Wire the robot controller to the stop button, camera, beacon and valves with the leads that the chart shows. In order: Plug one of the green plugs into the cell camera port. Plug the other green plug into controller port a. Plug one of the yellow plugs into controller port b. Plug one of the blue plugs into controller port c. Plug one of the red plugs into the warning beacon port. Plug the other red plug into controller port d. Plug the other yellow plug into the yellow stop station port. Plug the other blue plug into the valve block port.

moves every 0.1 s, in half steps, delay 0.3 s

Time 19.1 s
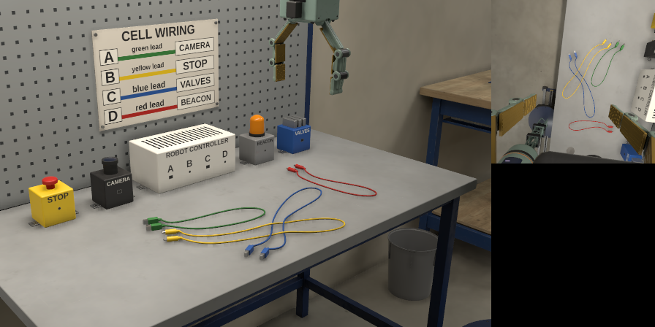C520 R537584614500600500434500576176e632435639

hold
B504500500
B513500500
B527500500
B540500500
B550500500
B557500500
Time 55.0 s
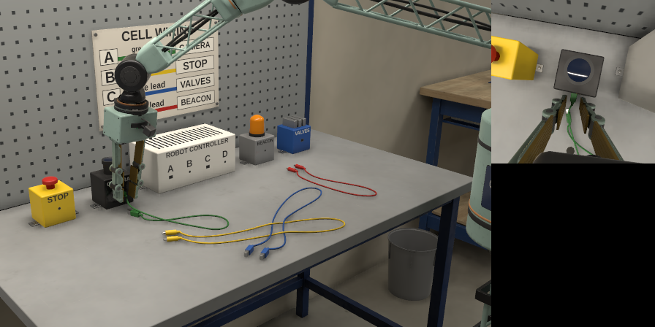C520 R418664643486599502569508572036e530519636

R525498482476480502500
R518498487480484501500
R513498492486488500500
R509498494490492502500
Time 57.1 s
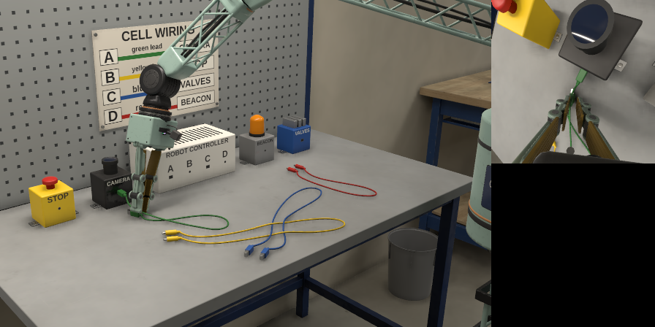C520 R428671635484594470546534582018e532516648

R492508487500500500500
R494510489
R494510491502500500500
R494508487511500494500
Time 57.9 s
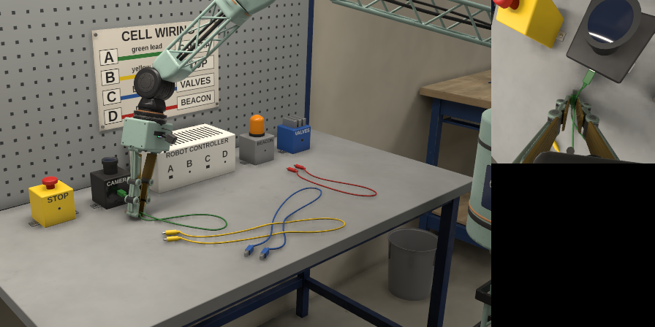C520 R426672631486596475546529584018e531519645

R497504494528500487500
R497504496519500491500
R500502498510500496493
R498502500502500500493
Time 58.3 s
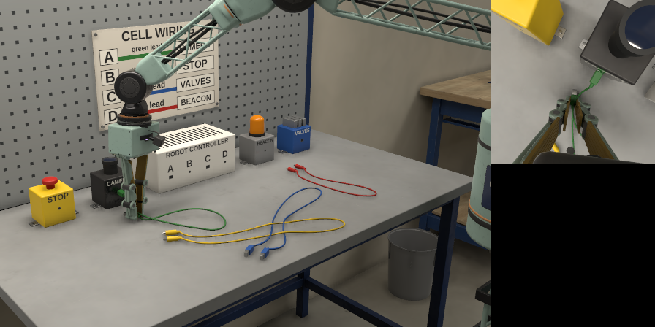C520 R425673629497600494548507587015e528526633

R500502500500500502493
hold
hold
hold
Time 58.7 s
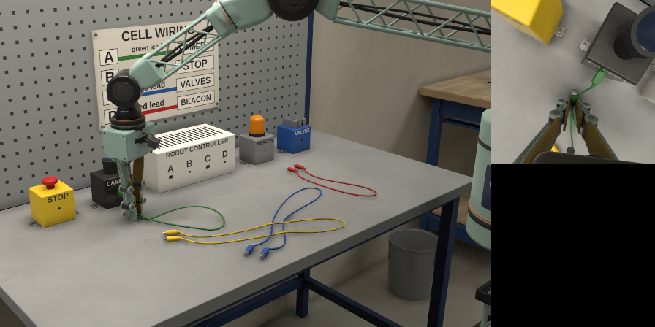C520 R425673629500600500549500587014e527530629

hold
hold
hold
hold
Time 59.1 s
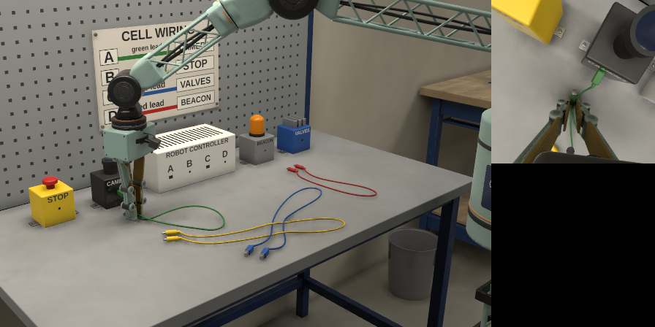C520 R425673629500600500549500587014e528529629

R500480500
R500456500500502500500
R500428500500506500500
R505422503500510498500
R514430514500512498500
R531452525500514498500
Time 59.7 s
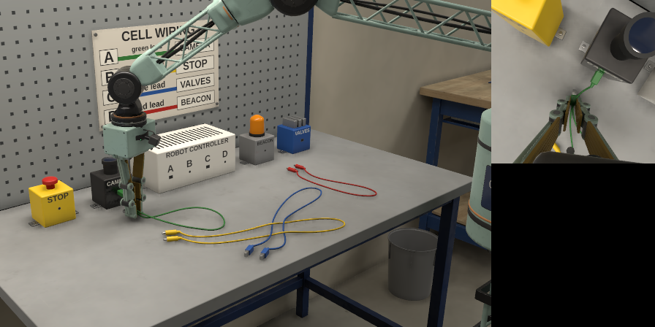C520 R425669629499600500549501587014e528526629

R552476542500514498500
R568490557499514496500
R578500568499516496500
R581504572499516496500
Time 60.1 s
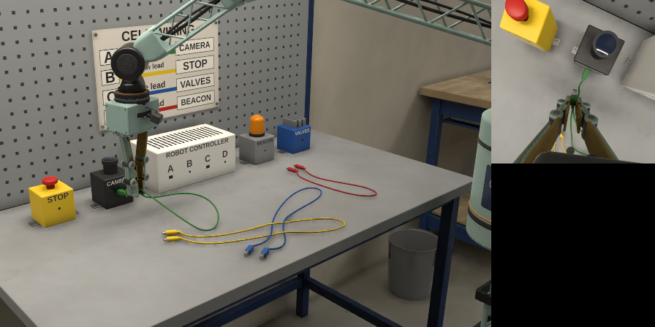C520 R428656632499600500556501583014e532513630

R583504569501516496500
R581504570501516496500
R568512568501514496500
R549518565501514496500
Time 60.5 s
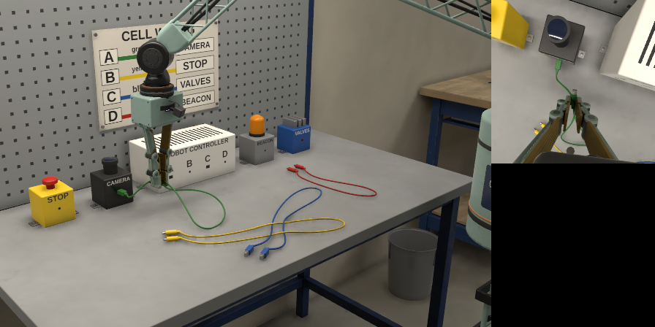C520 R443655645498600499565502576014e538499639

R523524555501510496500
R503524542501506496500
R492522528502504498500
R493518517
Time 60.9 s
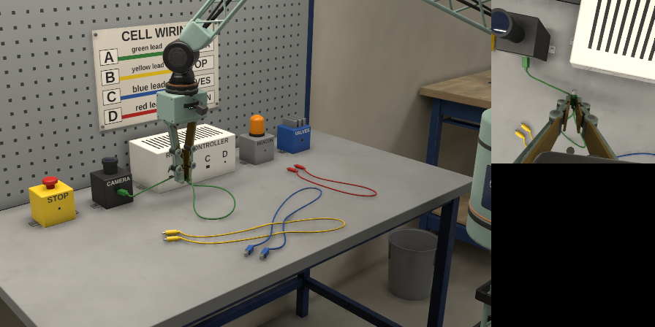C520 R457658659498600499573502569014e542491648

R494510511502502502500
R495506507
R496504503
R496504503
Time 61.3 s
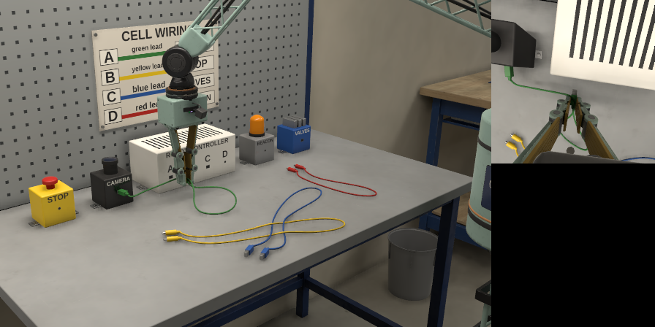C520 R456662665501600499575500566014e541497652

hold
hold
hold
R489500508
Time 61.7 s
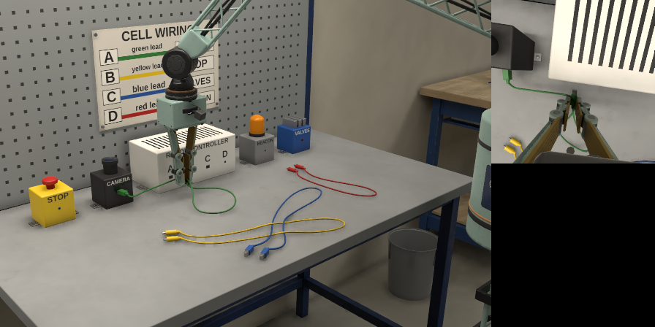C520 R455663667500600500575500566014e540498653

R479500518
R475500522
R479500522
R485500519
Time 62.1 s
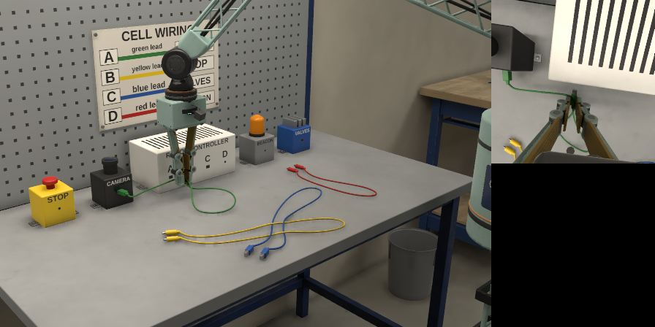C520 R454663667500600500575500566014e540498653

R489500516
R490500514
R486500514
R485500517
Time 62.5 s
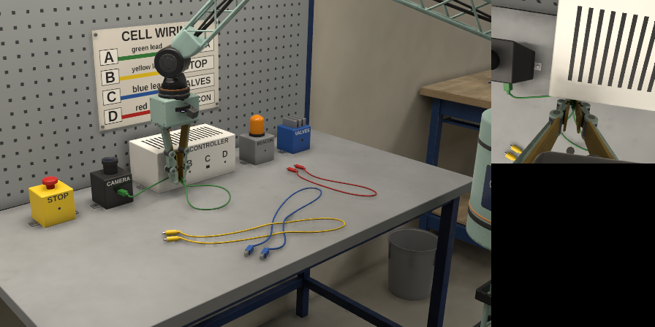C520 R450663671501600500575500566014e538503655

R485500517
R486500514
hold
R496500503
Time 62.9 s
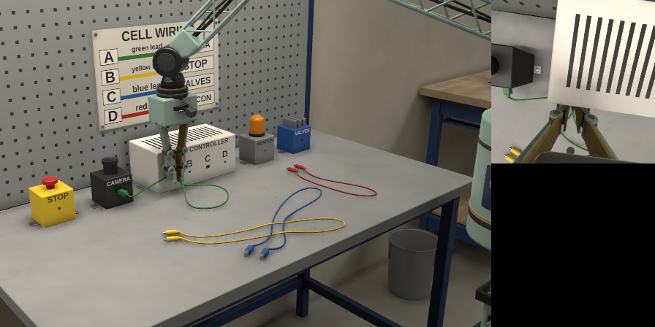C520 R449663673501600499575500566014e538504657

R502500498
R503500495
hold
hold
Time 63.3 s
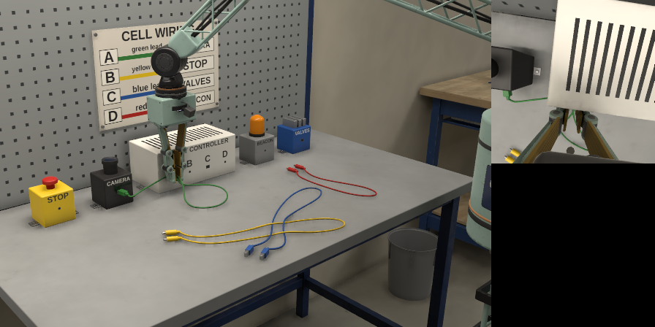C520 R448663674500600499575500566014e538505657

R504500499500502500514
hold
hold
hold
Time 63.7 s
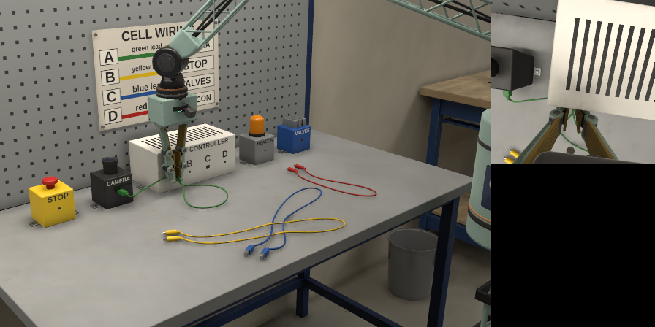C520 R448663674500600500575500566014e538504657

hold
hold
R500488498500498500508
R503466495500496500500
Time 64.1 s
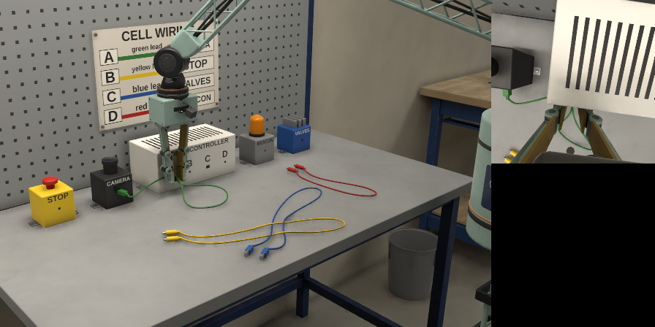C520 R448663674499600500576500565028e538504656

R510448486500490500500
R520444472500480498500
R520456452500472498500
R515474433500466498500
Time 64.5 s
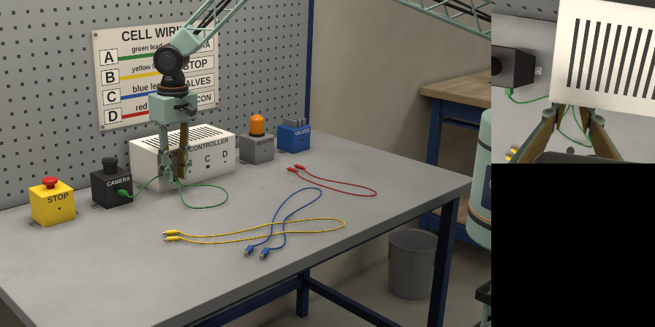C520 R449661673499600500575500566036e539501656

R508492414500464498500
R502502404500462498500
R501504398500460498500
R501504398500460498500
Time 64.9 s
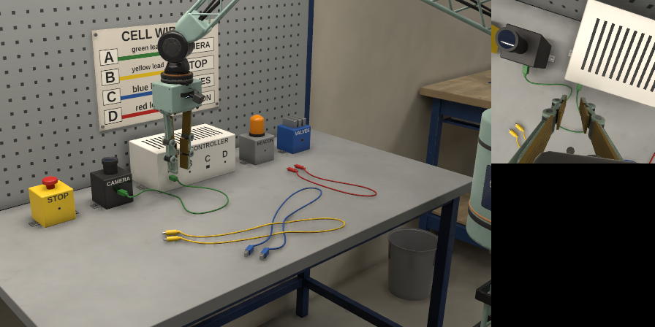C520 R452651664499600500561501579036e543491650

R501506398500462498500
R501506398498460500500
R501506398498460500500
R501504398498460500500
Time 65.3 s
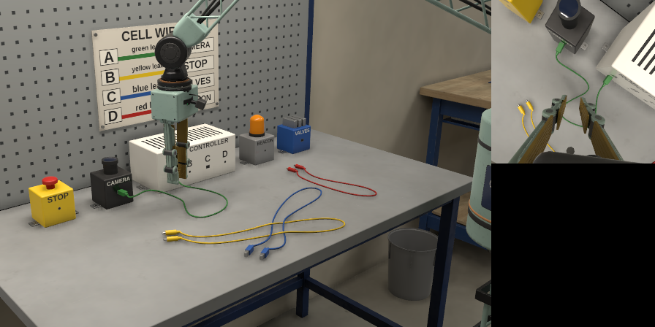C520 R453652644500600501537500593036e542490637

R502508400498462498500
R500514405498462498500
R499526423498466500500
R502540449498474500500
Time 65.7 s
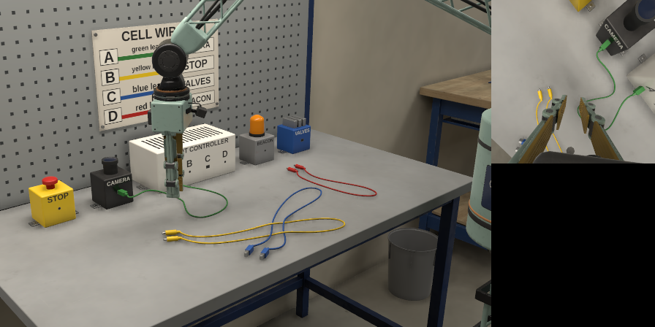C520 R453653622499600501508499600036e542490624

R502544475498482500500
R501536492498490500500
R500520498498494502500
R500510500
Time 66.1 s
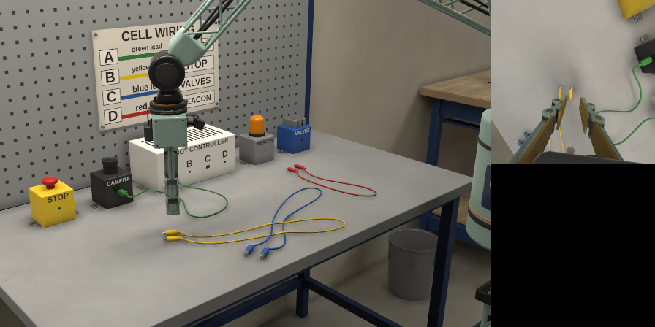C520 R454658606500600501484499599036e540494614

hold
hold
R500500500
hold
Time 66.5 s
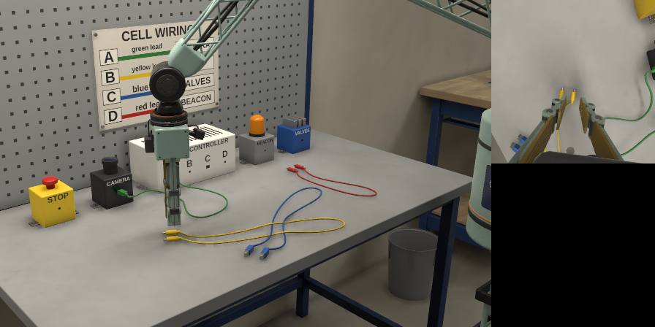C520 R454664605500600501478499598036e539497613

hold
R501516504500502498485
R499530506498502498500
R499540504
R500532502
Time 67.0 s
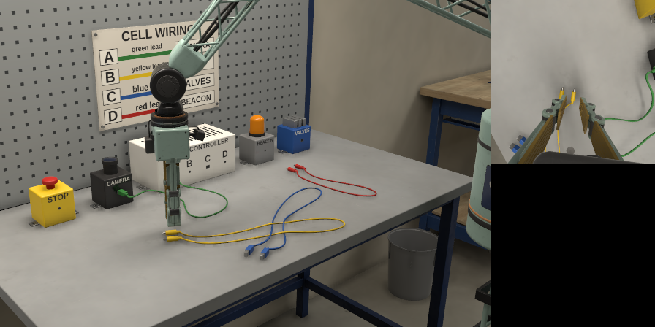C520 R454664605500600500478500598036e539497613

R500522500
R500516500
R500508500
R500504500
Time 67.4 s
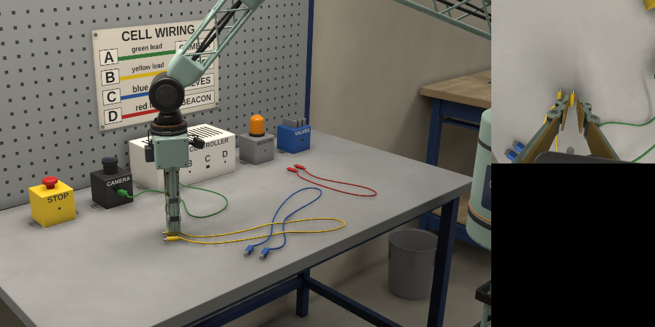C520 R454670605501600499479501598021e537503614

hold
R500502500500500500479
hold
hold
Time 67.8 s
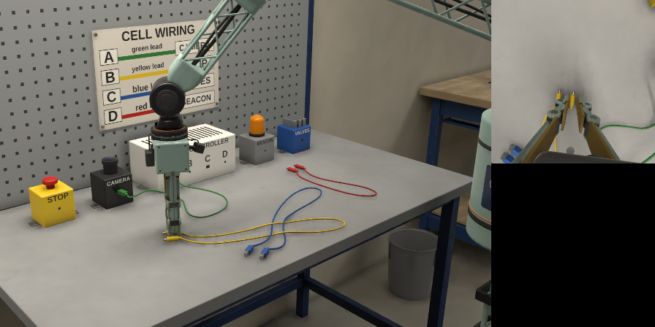C520 R454673605500600499479501598021e536504614

hold
hold
hold
hold
